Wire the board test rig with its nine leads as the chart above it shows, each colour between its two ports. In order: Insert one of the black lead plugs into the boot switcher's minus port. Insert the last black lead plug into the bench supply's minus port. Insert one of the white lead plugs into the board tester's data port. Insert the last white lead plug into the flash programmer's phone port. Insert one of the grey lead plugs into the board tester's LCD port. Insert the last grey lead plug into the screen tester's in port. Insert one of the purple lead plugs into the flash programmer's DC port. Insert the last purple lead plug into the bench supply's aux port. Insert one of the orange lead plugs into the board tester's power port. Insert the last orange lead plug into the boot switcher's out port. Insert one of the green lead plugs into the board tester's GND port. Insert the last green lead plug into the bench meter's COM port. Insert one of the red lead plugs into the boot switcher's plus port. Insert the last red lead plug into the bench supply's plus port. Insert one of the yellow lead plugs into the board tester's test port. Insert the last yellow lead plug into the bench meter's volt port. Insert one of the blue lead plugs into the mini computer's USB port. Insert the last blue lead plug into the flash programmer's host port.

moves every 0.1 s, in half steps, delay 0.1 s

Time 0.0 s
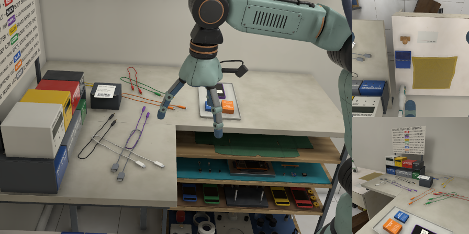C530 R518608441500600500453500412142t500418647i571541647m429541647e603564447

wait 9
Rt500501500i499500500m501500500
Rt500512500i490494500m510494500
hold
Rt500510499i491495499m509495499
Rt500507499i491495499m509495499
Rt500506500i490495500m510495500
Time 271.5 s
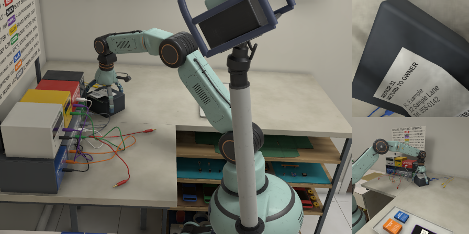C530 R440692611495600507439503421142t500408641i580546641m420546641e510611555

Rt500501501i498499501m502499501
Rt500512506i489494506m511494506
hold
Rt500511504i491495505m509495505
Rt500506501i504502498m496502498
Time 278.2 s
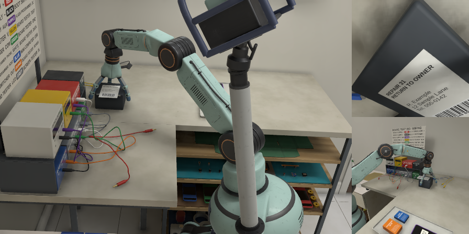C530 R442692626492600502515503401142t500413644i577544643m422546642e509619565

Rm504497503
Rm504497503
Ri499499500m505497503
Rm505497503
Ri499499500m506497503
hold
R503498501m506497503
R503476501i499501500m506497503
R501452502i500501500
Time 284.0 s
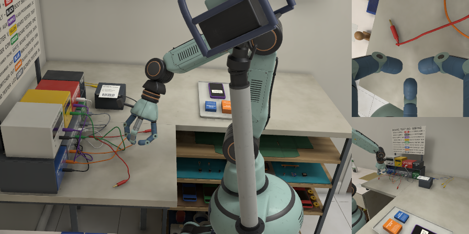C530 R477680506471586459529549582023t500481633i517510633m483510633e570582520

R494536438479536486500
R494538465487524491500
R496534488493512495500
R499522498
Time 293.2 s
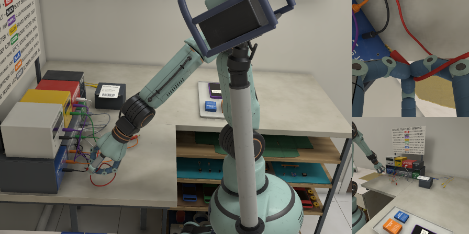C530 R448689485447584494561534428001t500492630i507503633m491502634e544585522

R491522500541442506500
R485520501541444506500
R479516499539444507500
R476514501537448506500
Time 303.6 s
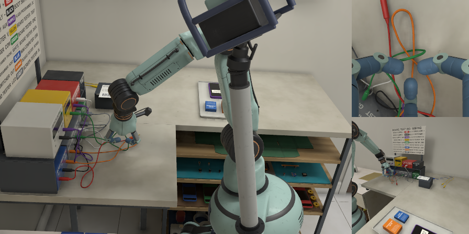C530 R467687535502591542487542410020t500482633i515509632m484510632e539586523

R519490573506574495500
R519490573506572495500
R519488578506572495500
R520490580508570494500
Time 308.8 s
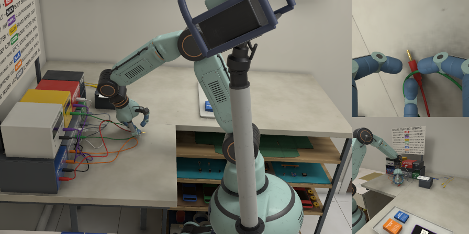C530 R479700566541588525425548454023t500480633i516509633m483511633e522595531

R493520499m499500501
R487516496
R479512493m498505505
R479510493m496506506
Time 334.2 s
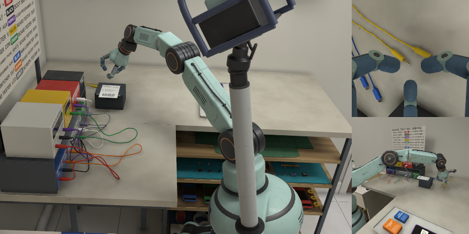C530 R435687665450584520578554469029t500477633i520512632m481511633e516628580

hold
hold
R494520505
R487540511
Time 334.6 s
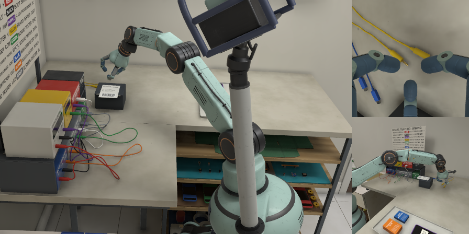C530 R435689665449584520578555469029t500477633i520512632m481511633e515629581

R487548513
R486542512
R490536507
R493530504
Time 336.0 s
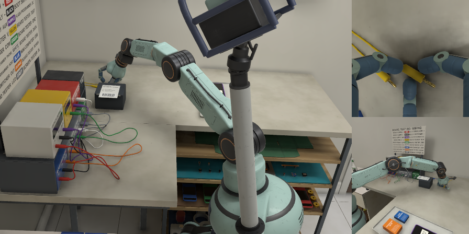C530 R431702668450584521578554468020t500482633i516508632m484508632e512638584

Rt500504500i495498500m505499500
Rt500504500m505499500
Rt500504500i495499500m504499500
Rt500504500i495499500m504499500
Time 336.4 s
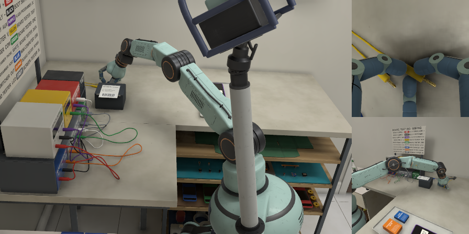C530 R431702668450584521578554468011t500487633i512506633m488506633e512638584

Rt500500499i499501500m501500500
Rt500502498i497499497m505498497
Ri496498496m506498496
Rm506498496
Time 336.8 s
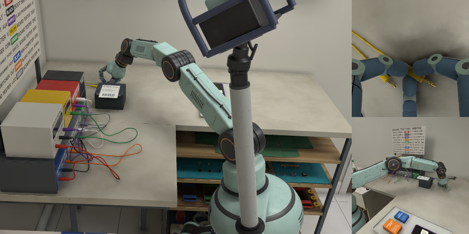C530 R431703668450584521578554468009t500488631i511505632m488506633e512638584

R500500500t500502499i495498497m507498496
R500492500t500502499i494498496m507497495
R504482496t500502499i493498496m508497495
R511474490t500502499i492498495m508497494
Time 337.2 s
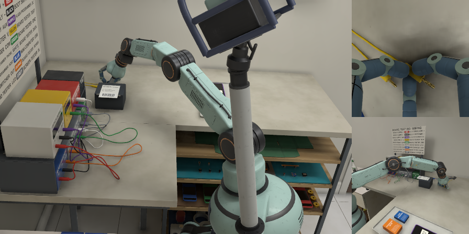C530 R432701667450584521578554468008t500490630i512504632m488505632e513636584

R512468487i491498494m509497493
R512464487t500502500i490498494m510497493
R512464487
R510466488
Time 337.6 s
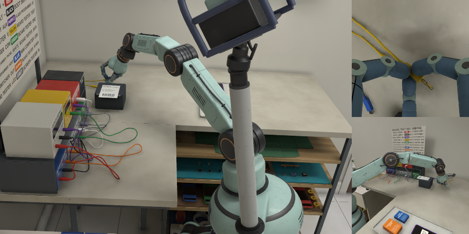C530 R434693664450584521578555468007t500491630i511504632m488505632e515629580

R507478492
Rm511497492
hold
hold
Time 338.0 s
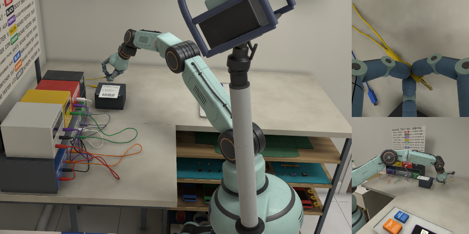C530 R435691663450584521578554468007t500491630i511504632m488505632e515627579

R500496500i489499493
R500478500t500500501
R503458501
R524450499m511498492
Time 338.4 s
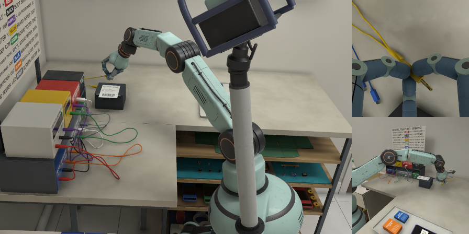C530 R435686663450584521578554468007t500491631i511505632m488505632e516626579

R547454496500498500500
R571476494
R586504493
R592518492m512498492
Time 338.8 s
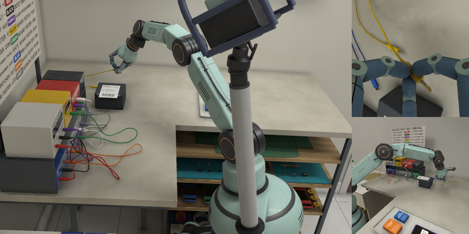C530 R450681662449584520578555469007t500491631i511505632m488505632e523615574

R591518490
R590518484499498498500
R589516478
R589516471t500500501
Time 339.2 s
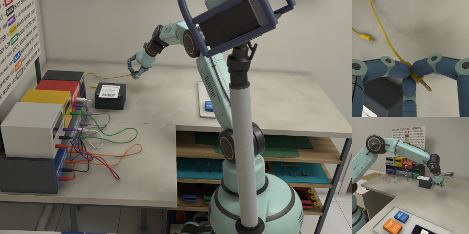C530 R470685659449584520578555470007t500491631i511505632m488505632e532605569

R585514464500498500500i489499493
R580512455t500499501
R578510450499498498500
R575510445
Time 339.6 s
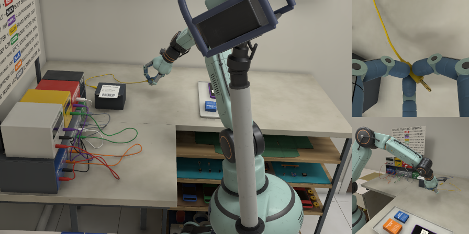C530 R488688649448583520578555471008t500490632i511505632m488505632e538597560

R572510442
R571510440m512498491
R571510440497498499500
R571512440
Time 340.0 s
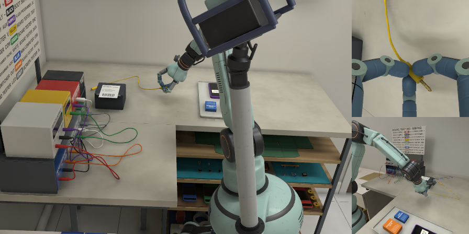C530 R504690636448583520578555471008t500490632i511505632m488505632e544591550

R565516443499498498500
R550534457i489500493
R530552474
R513552489
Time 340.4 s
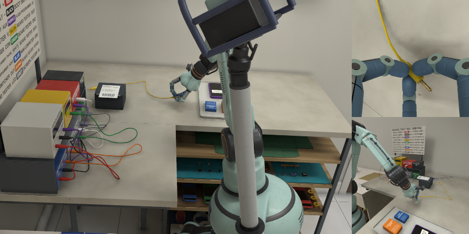C530 R515697626448583519578555472008t500490632i511505632m488505632e546589547

R504540498
R500522500
hold
hold
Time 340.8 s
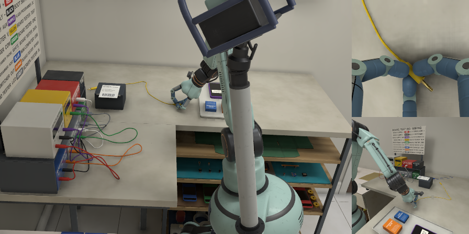C530 R515702626448584519579555472008t500489631i511506632m488505632e545590550

Ri490497493m511497492
Rt500500501i494499497m506499496
Rt500499500i501500500m499500500
Rt500497500i502501500m498501500
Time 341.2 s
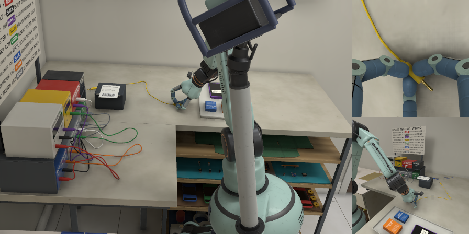C530 R515702626449584519579555472008t500489631i511506632m488506632e545591550

Rt500495500i504502500m496502500
Rt500489501i509506500m491506500
Ri511507501m490507501
Rt500493501i510508501m490508501
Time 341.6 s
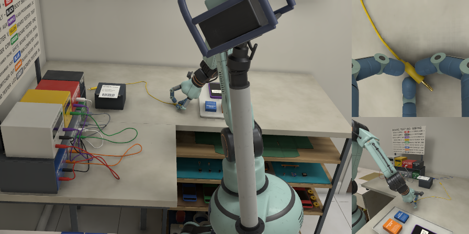C530 R515702626449584519579555472024t500479632i518509631m482508631e545591550

Ri508507502m493507502
Rm495506502
hold
Rm497505502
Ri502504503m497505503
Rm498505503
hold
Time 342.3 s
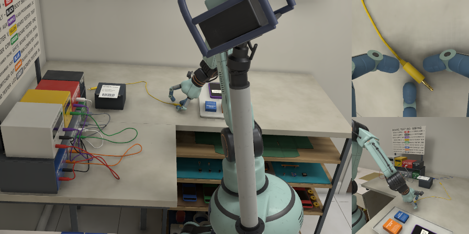C530 R515702626449584519579554472034t500477632i522512632m478512632e545590550

R500500500i501504503
R500490500i501504503m499505503
R500478500i500503503
R500466500i499499500m501500500
R500470500i497497499m503496499
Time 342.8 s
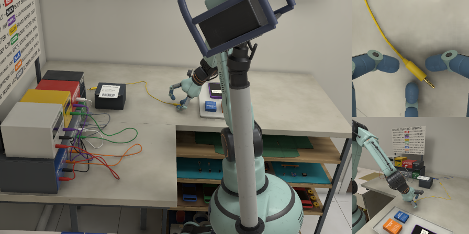C530 R515698626449584519579554472037t500477632i523516635m477516634e546589547

Ri497496498m503496498
Rm502497499
hold
Ri498499500m501499500
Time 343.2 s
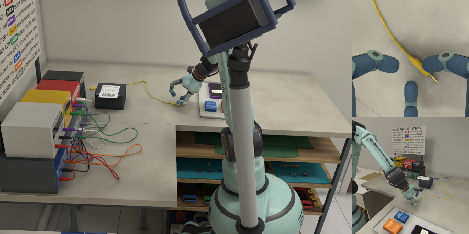C530 R515696626449584519579555472032t500477632i520512633m479513633e546589546

R500488500501498497500t500503501i495497500m504497500
R500470500503494496500m504497500
R498466501508480489500t500504500m504497499
R498476501515460477500t500502499i496498498m504498498
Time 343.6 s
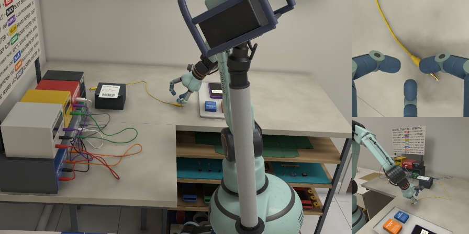C530 R515691626450585518581553476024t500479633i516510633m483510633e546588543

R498486501519446470500t500507495i490494493m510494493
R498488501520442468500t500502498i496498497m504498498
R496488502517438467500t500505498i493496496m507496496
R494490501515436468500t500498503i506503504m495503504
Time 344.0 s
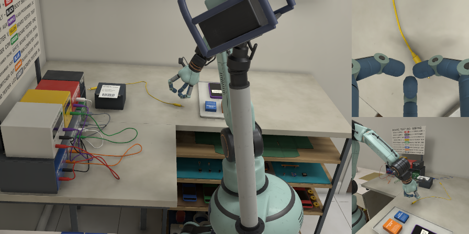C530 R515688626464592513592533519010t500484630i510506629m490506629e545588542

R495492503512436470500
R494492501507434470500
R492494502504434471500
R492496502503434474500
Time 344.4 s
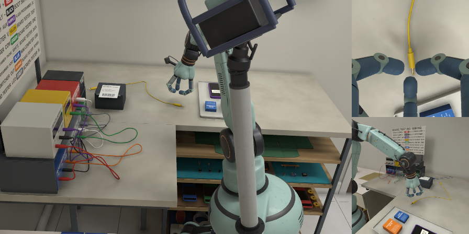C530 R515686626482598506576510564018t500483632i515508632m485509632e542589545

R491496504499432476500
R489498505496432475500
R488502504492432475500
R490502503490432476500
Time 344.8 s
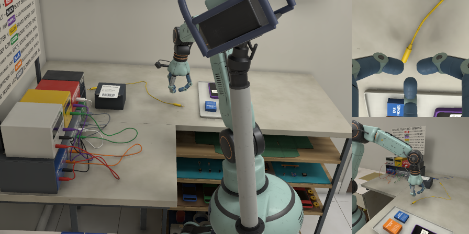C530 R513686627499600500535500594019t500482633i515509633m485509632e539593550

R490504503487432479500
R490504503483432479500
R488504504481434480500
R489506505478434482500
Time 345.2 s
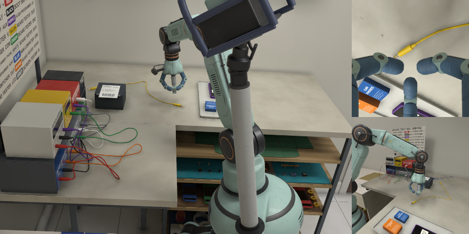C530 R512686627518598493483510598019t500482633i515509633m485509632e533598557

R491506504476436483500
R490506503471436483500
R490506503468436485500
R488508504466438486500
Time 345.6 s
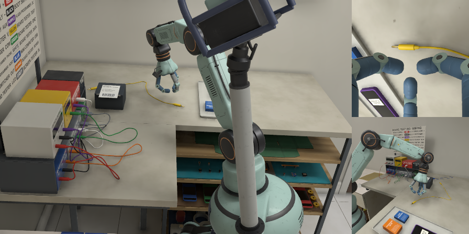C530 R510687628535593487442533574019t500482633i515509633m485509632e527605564

R488506504469446487500
R488506504470454490500
R493506504477466494500
R496504502485478496500
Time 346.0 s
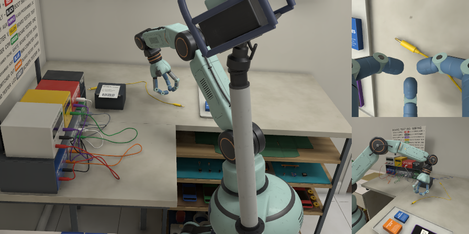C530 R508688629549586482423552537019t500482633i515509633m485509632e522612569

R498502501492488497500
hold
R500500500
hold
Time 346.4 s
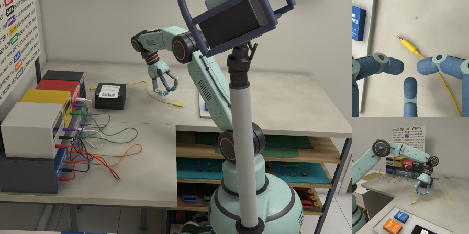C530 R507689629551584482421555528019t500482633i515509633m485509632e521613570

hold
R507512496
R519530493
R526542489
R528546488
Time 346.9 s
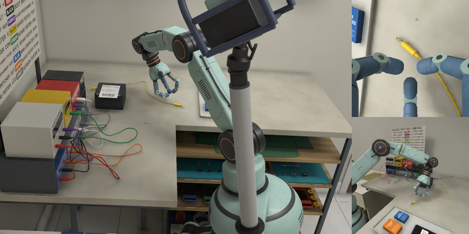C530 R510693628551584481421555528019t500482633i515509633m485509632e521612569

R521538492
R511532495
R504526498
R502524499
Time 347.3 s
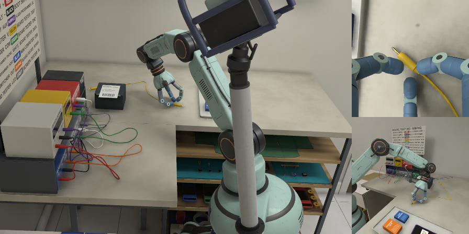C530 R514701626551584481421555528019t500482633i515509633m485509632e522612570

R502518499
Ri500502501
Rm500503501
Ri501504502m500504502
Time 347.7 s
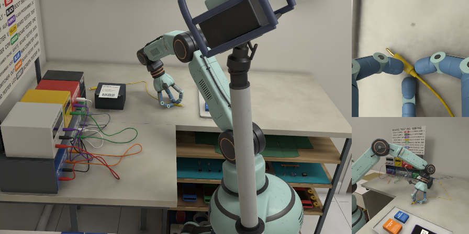C530 R514703626550585482421553529018t500482633i515506631m485506631e522612570

Rt500502500i500504502
Rt500505500i496501501m504501501
Rt500505500m504500501
Rt500499500i496500501
Rt500499500i496500501m505500501
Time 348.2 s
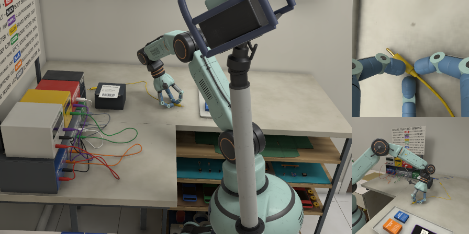C530 R514702626550585482421553529013t500485632i513505632m487506632e522612570

Ri496500501m505500501
Ri495500500m505500500
Ri495500500m505500500
Ri495500500m501502500
